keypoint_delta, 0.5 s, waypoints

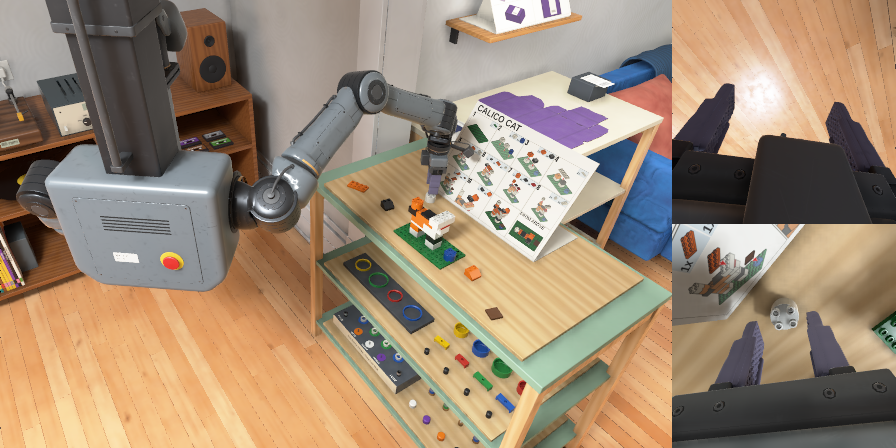R 317 906 1332, 0 100 0, -4 0 -100, 44. L -495 1153 1428, 0 100 0, 100 0 -8, 94. Base. Camera 1755, 2 62 78, 100 -2 0

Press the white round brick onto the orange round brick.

R499518499501499501501499501 L500500500
